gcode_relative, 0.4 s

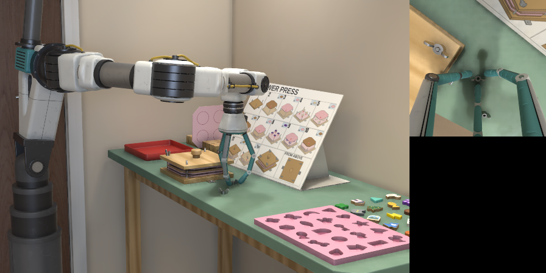R 501 -358 11, 0 0 -100, 11 -99 0, 30, tips 0 -20 199, 19 11 199, -19 11 199. Base. Camera -489 -1997 518, 47 86 -19, 88 -48 0

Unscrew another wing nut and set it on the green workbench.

G91 G1 X0.4 Y0.2 Z11.0 A0.0 B0.0 C0.0 S24.4
M100 (thumb) 0.0 -1.3 0.7
M100 (index) 1.3 0.2 0.6
M100 (middle) -0.6 0.2 0.8
